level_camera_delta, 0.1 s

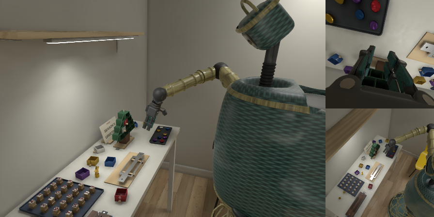R -75 589 1288, -30 95 10, -30 0 -95, 34. Base. Camera 722, 1 34 94, 100 -3 0

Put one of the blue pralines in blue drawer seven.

R533519534501501499500 B500500500
